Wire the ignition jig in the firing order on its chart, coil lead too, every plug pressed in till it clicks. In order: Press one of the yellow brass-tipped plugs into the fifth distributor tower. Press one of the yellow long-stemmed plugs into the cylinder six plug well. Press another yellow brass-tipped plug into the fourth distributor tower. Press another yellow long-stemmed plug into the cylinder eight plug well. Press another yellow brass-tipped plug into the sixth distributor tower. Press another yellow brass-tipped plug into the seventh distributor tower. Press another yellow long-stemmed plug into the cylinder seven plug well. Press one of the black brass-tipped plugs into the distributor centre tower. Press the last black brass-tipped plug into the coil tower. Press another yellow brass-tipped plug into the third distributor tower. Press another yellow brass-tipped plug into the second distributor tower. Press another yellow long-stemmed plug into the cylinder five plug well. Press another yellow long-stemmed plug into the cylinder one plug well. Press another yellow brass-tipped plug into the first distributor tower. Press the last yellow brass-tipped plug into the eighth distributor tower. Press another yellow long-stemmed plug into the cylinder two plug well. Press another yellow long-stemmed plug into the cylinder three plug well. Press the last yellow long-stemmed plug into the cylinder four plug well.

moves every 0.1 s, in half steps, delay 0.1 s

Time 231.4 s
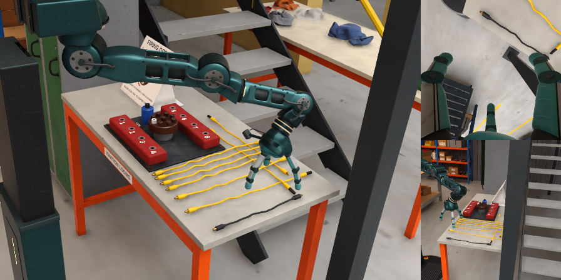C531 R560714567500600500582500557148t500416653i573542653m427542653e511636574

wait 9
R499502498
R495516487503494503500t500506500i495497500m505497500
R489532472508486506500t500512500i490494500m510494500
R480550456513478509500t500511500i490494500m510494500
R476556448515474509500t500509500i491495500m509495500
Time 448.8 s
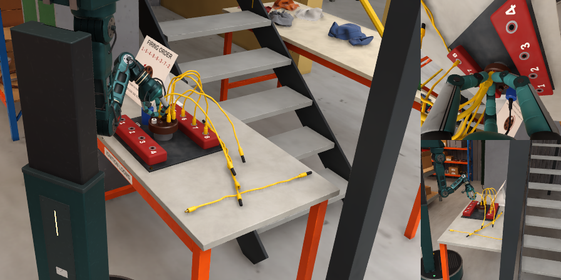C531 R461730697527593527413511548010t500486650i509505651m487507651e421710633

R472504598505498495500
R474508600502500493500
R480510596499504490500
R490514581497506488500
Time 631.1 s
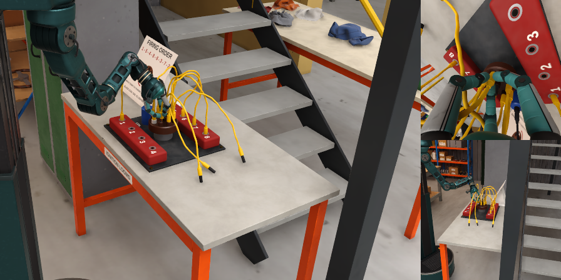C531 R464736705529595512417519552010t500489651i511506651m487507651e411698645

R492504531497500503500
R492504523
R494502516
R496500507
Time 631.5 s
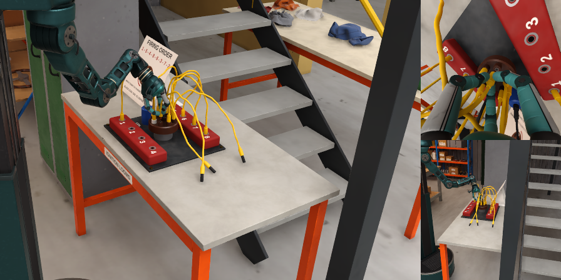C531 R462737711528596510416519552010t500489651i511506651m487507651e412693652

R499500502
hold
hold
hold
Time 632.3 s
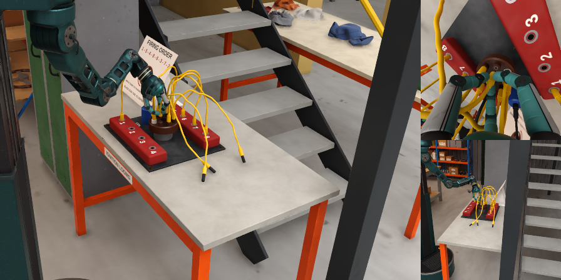C531 R462737712528596511416519552010t500489651i511506651m487507651e411693653

hold
hold
hold
hold
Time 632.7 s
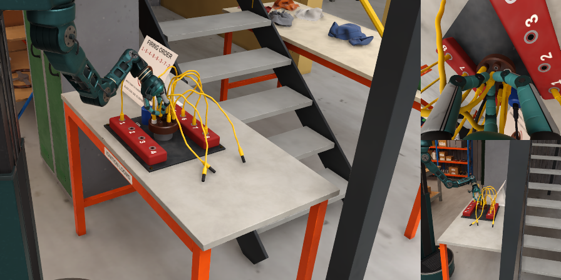C531 R462737712528595511416519552010t500489651i511506651m487507651e411693652

R501508502
R501516502
R501518502
R500516500
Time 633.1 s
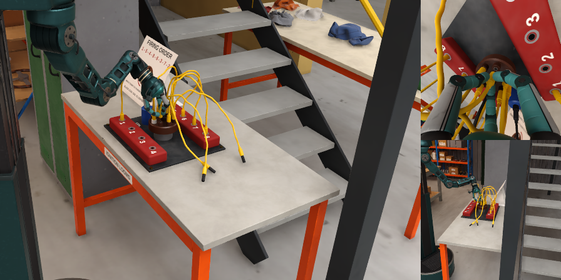C531 R462739712528595511416519552010t500489651i511506651m487507651e411693653

R500514500
R499512498
R500510500
R500510500
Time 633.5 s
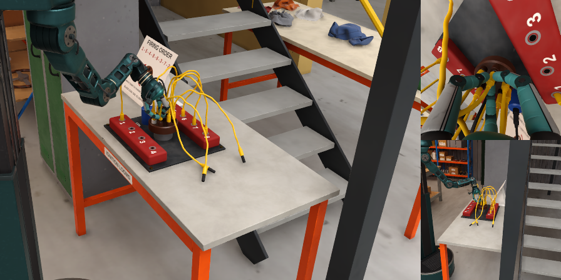C531 R462742712528595511416519552010t500489651i511506651m487507651e411693652

hold
R500508500499500502500
hold
hold
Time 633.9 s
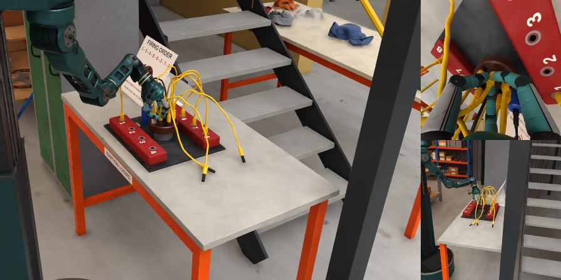C531 R462742712527596511416518552009t500489651i511506651m487507651e412693653

hold
hold
hold
hold
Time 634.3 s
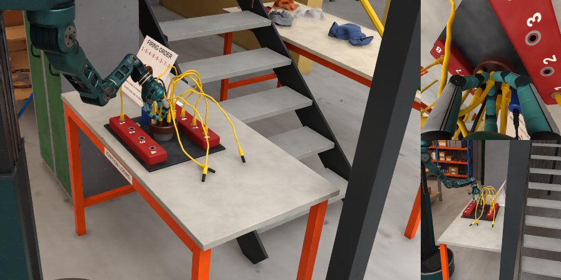C531 R462742712527596510416518552009t500489651i511506651m487507651e412693653

R500506500
R498510501
R498514501
R500518500
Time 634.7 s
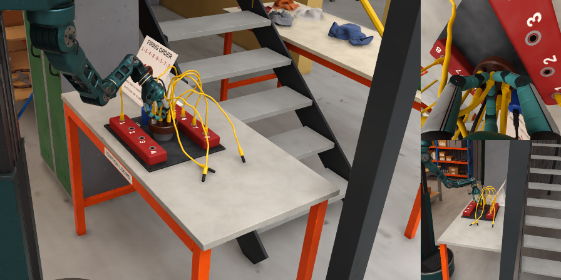C531 R462743712527596510416518552009t500489651i511506651m487507651e412693653

R500522500
R500526500
R500528500498500501500
R501528502
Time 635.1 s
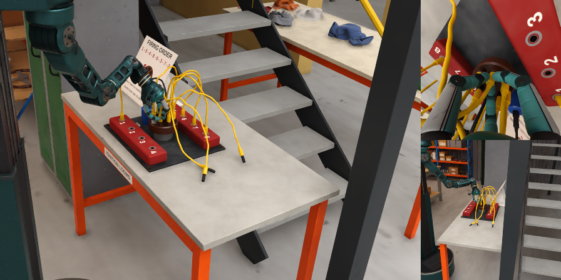C531 R462744712528595511416518552009t500489650i511506651m487507651e412693653

R501526502
R501528502
hold
hold
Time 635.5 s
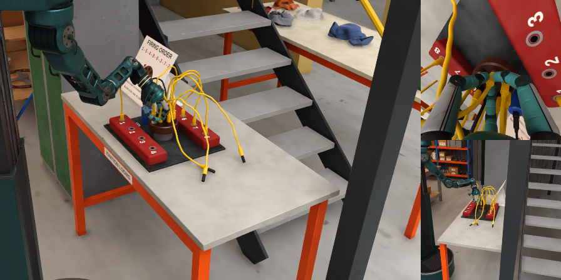C531 R462745712528595511417519552009t500488650i511506650m487507650e412692653

R501518502t500520488i474485480m527484481
R500508500t500509495i486492491m515491491
R501504502t500495501i502501500m500500499
R500500500t500490502i508504502m494503502
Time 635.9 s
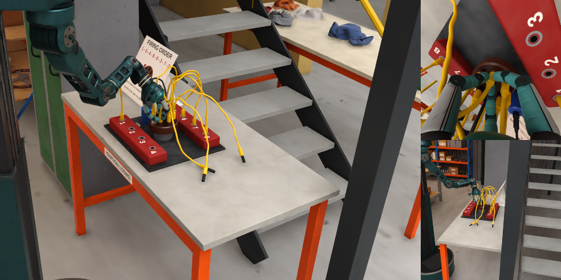C531 R462744712528596510416518552011t500488651i511507651m487508651e412693653

Rt500489502i508505502m493504502
R499496498i508505502m493504503
R500484500t500498501i503502501m498501501
R499468498t500501500
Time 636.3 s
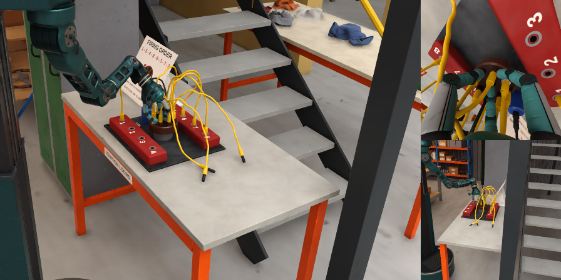C531 R462744712527596510416518552029t500477653i520511653m480511653e412693653

R501450496i499499500
R500440492t500499500i500500499m499500500
R501434487t500499500
R499434482
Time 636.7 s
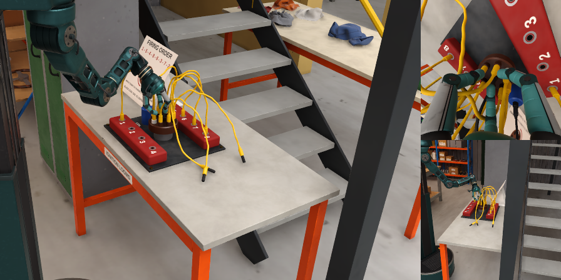C531 R462733711527596510416518552029t500477653i520511652m480511653e412693652

R497430472
R493428458
R487434441
R478448431
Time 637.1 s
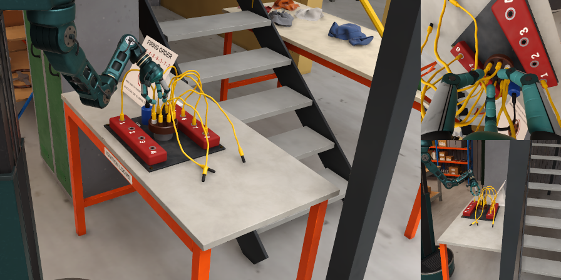C531 R461719705527596511416518552030t500477653i520512652m480512653e412694651

R475464434501498496500
R475480444502494493500
R481492458502494493500
R486498471501496496500
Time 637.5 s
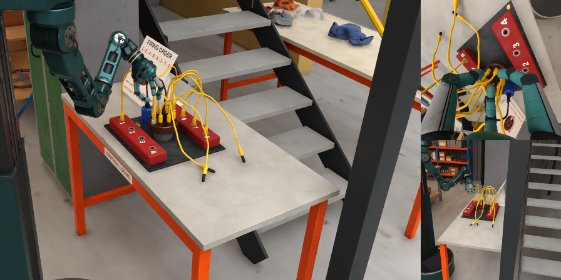C531 R456712692530594513416520550030t500477653i520512652m480512653e409699643

R492500484499498496500
R496500493
hold
hold
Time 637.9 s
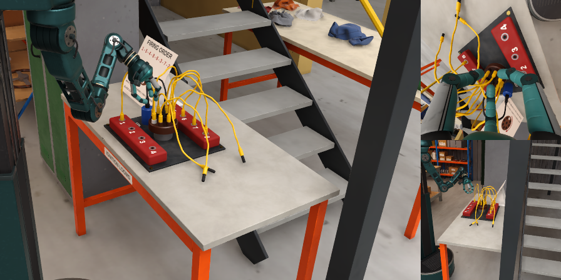C531 R455712689532594513415522549030t500477653i520512652m480512653e407702639

R507508496495494505500
R518518489488488509500
R528526482483484513500
R536532478479480516500
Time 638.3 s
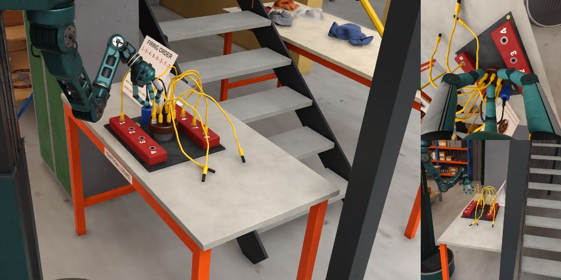C531 R457714687527596510412521543030t500477653i520512652m480512653e408702639

R538536478478478518500
R538536478476478519500
R537536476475478517500
R539536473477476516500
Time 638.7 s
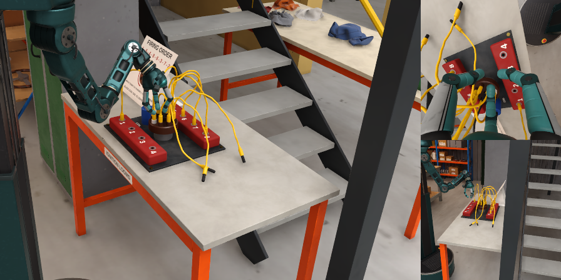C531 R464721682514599497404514526030t500477653i520512652m480512653e413701638

R537534474478476518500
R537534474478476518500
R536534472480476518500
R536536472480476518500
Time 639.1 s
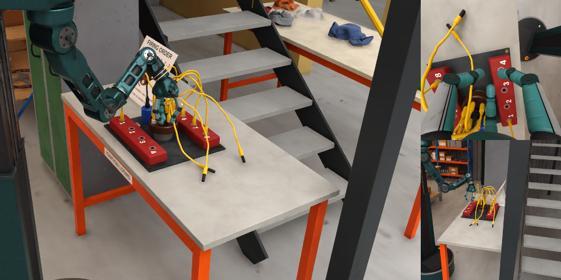C531 R471729676503598482400504507030t500477653i520512652m480512653e418700638

R536536472480476518500
R536536470480476518500
R535536468480476518500
R535534468480476518500
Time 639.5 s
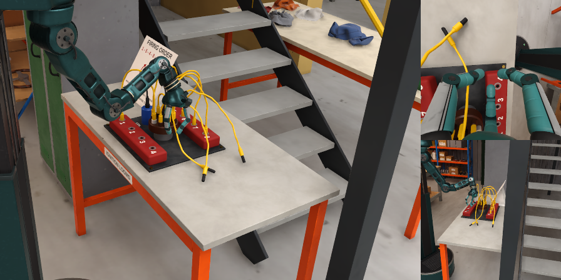C531 R479736670494594467401490490030t500477653i520512652m480512653e424698638

R535534468480476520500
R533534469480476520500
R530530472483478515500
R524524475487482512500
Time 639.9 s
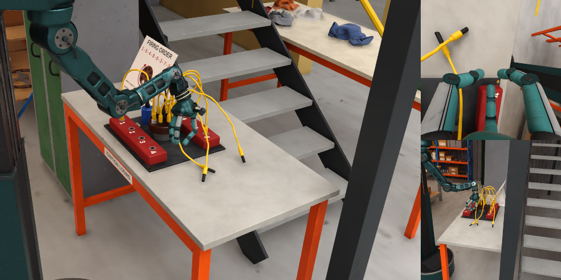C531 R485743663488587452406474476030t500477653i520512652m480512653e430695639

R518518481490486511500
R512512484492490508500
R508506492
R503502497
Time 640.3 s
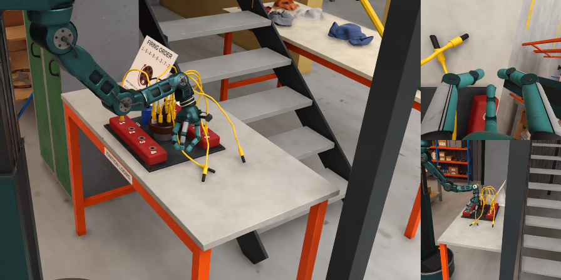C531 R489747659487582444411465470030t500477653i520512652m480512653e433693639

hold
hold
B504500501
B517500503
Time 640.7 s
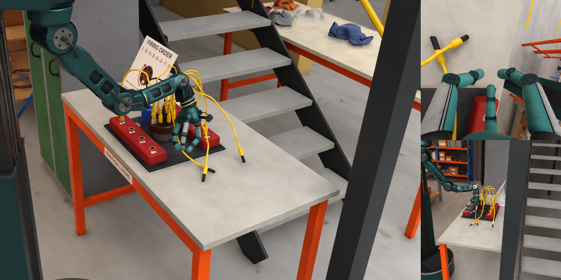C531 R489747659487582444411466470030t500477653i520512652m480512653e434693639

B533500507
B546500510
B552501512
B550501511
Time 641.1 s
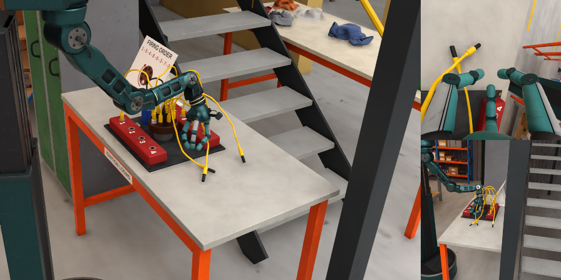C531 R501746663489582444411466468030t500477653i520512652m480512653e444693642

B539500508
B522500503
hold
hold
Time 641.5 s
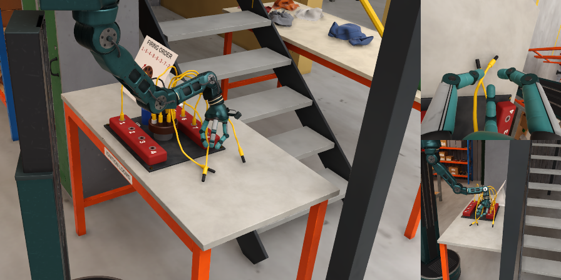C531 R516748669489582444412465467030t500477653i520512652m480512653e459693647

hold
R500500500500498500500
hold
R507504502
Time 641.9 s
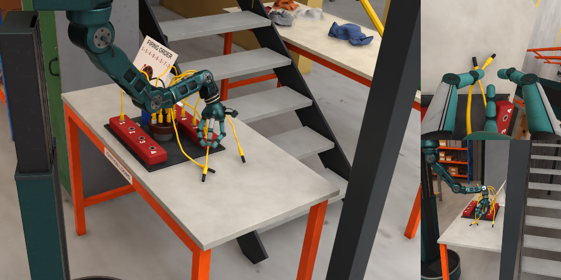C531 R513746669490582444412466466030t500477653i520512652m480512653e459693647

hold
hold
hold
hold
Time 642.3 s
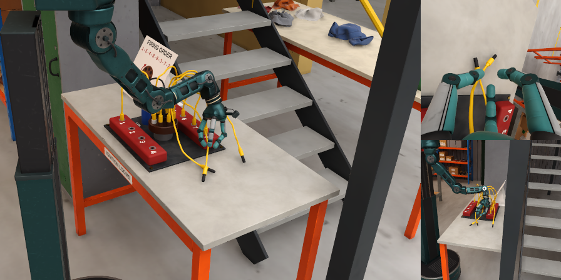C531 R514747669490582444412466466030t500477653i520512652m480512653e459693647

R500512492
R500524484
R496530478
R494526479
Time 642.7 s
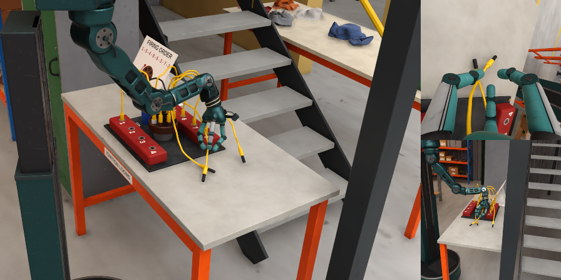C531 R514750667490582444413466466030t500477653i520512652m480512653e458694646

R494518485
R498508494
hold
hold
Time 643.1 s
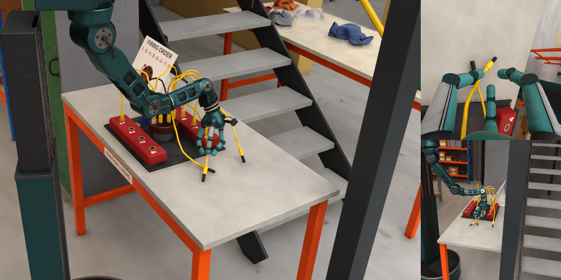C531 R513753664490582444412466466030t500477653i520512652m480512653e457696644

hold
hold
R497510490
R497524482498502501500
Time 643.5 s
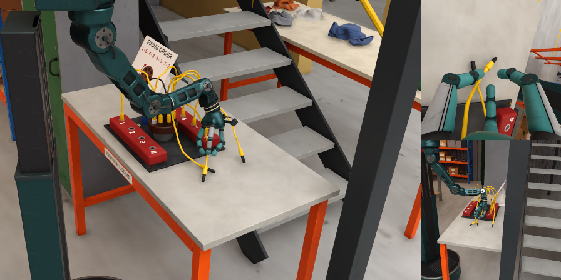C531 R513753664490582444412466466030t500477653i520512652m480512653e457696644

R495540474
R495546472498502499500
R493546473498502499500
R494538479498502499500
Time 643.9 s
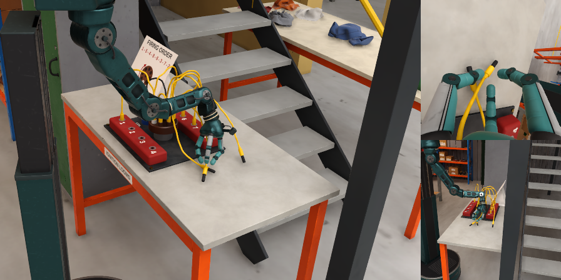C531 R512761659489581443412465468030t500477653i520512652m480512653e456697641

R497528488
R498522494
R499518496
R501512498500500500500
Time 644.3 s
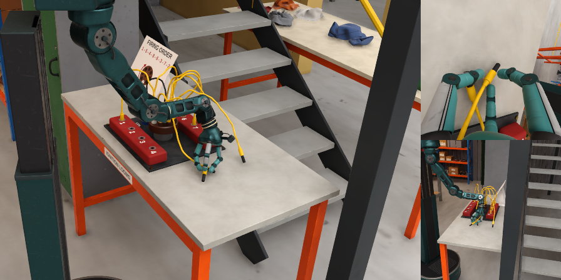C531 R511767657489581442412465469030t500477653i520512652m480512653e456698640

R500506500
R500502500
hold
Rt500503500i499499501m503498500
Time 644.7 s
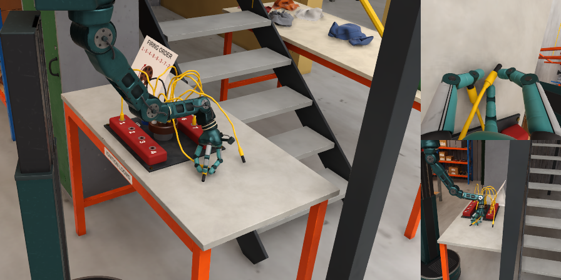C531 R511768656489581442412465469030t500477653i520512652m480512653e456698641

Rt500506500i494496501m505497500
Ri492495501m505497500
Rt500506500i495497500m506497500
Rt500502500i498499499m503498499
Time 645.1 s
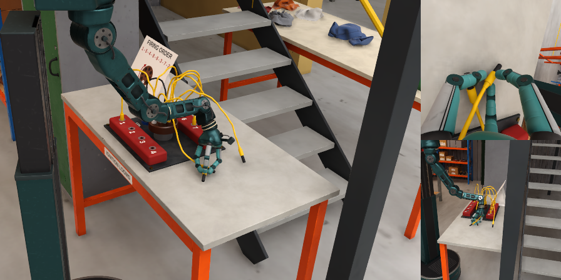C531 R511768656489581442412465469019t500482653i515508653m484509653e456698640

Rt500506497i492495495m509495495
Rt500512493i484491490m516491490
Rt500517491i480488487m520488487
Ri480488487
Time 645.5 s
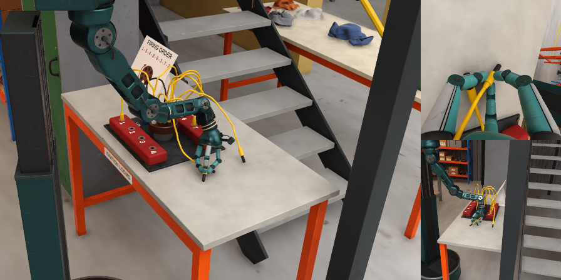C531 R511768656489580442412465469013t500485652i513507652m487507652e456698640

hold
hold
R498492501503502497500t500522487i473484480m528484480
R496480499507504494500t500524485i471483477m530483477
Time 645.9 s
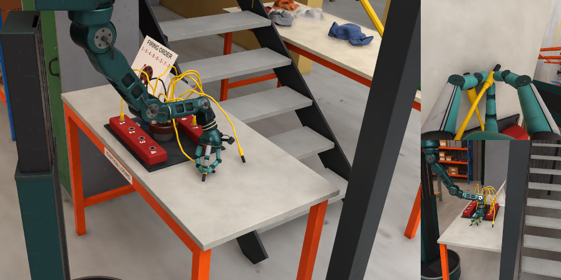C531 R511768656489581442412465469012t500486651i512507651m487507652e456698640

R487466497508506492500t500525484m530482476
R477456492510508491500
R464450489512508491500
R455450487512508491500
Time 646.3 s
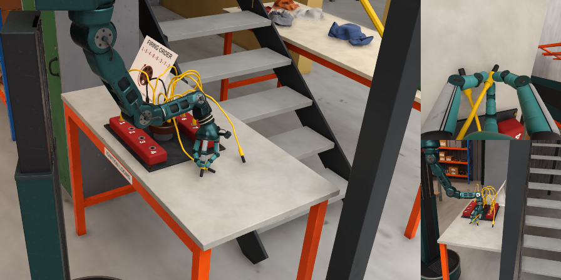C531 R508761656492585448408473471010t500486651i510506651m488507651e450702635

R447450487510506491500m530482476
R441450487510506491500
R430450485513506493500
R420450486514508492500
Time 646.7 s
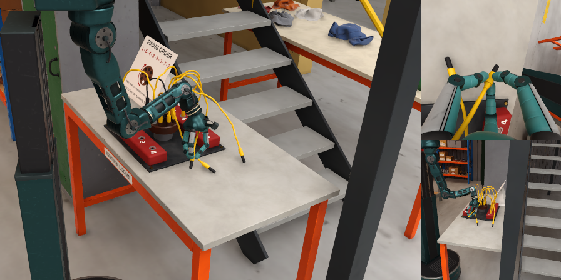C531 R497751653496590457405482473010t500486651i510506651m488507651e440707627

R412450488515506494500
R409452491515506494500
R408454497517506495500
R406458504519506495500
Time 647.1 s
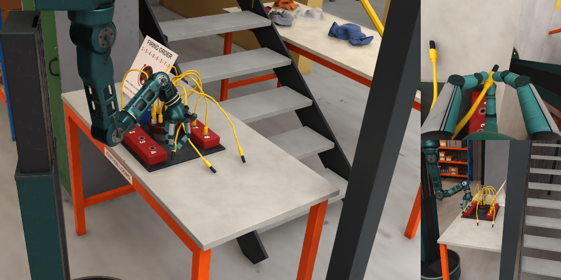C531 R479740651500595468404491475010t500486651i510506651m488507651e429710617

R407464514520504497500
R408470526522502496500
R412478542522502498500
R415488553523500500500
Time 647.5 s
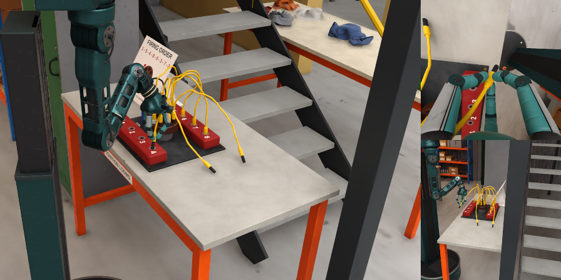C531 R460733655503599483403499476010t500486651i510506651m488507651e423711609

R420496564523500500500
R423500570523500500500
R426504573521500501500m530481476
R426508573521500501500m529481476
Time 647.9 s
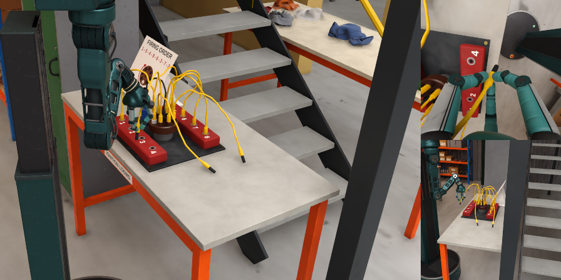C531 R444732668504600499403504476010t500486651i510506651m488507651e423711609

R426510571521502501500m529481476
R426510571519504501500m529481476
R428512573519508501500m529481476
R435514575520512499500m529481476
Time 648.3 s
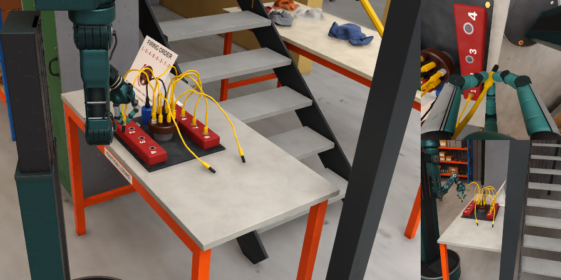C531 R428734683504599512402507479010t500486651i510506651m488507651e422711615

R450518577519518495500i473483478m529481476
R468520577518526491500i473483478m529481476
R496520571518532489500i473483478m529481476
R521520565515534488500i473483478m529481476
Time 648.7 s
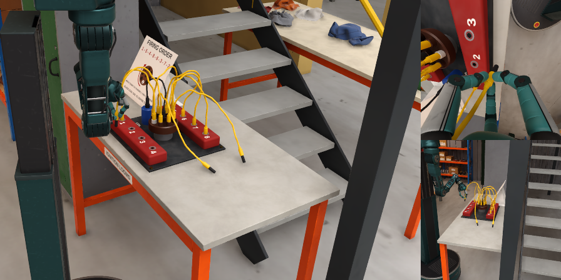C531 R420738699512596524401514496010t500486651i510506651m488507651e417709625

R539520556515534488500i473483478m529481476
R544518550515532488500i473483478m529481476
R541518537514528490500i473483478m529481476
R532516527512524491500i473483478m529481476
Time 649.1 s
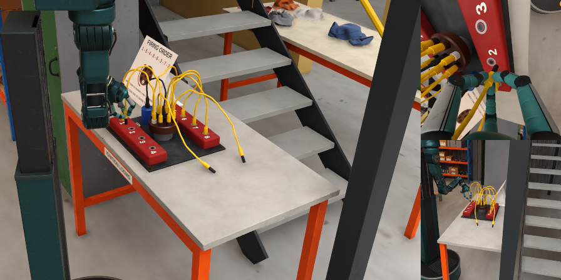C531 R428742711527592530405521521010t500486651i510506651m488507651e414706635

R520512513509518494500i473483478m529481476
R510508506507514496500i473483478m529481476
Ri473483478m529481476
R501502502502504499500i473483478m529480476
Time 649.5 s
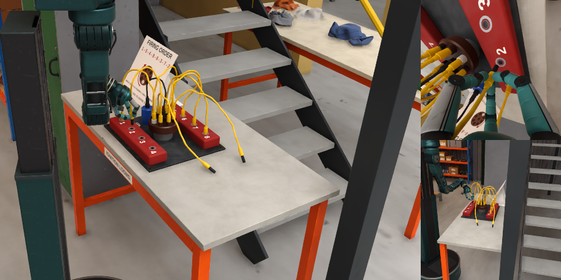C531 R432744714535588532409523534010t500486651i510506651m488507651e414705639

Ri473483478m529480476
Ri473483478m529480476
Ri473483478m529480476
Ri473483478m529480476
R499502498498500501500i473483478m529480476
R500508500493504506500i473483478m529480476
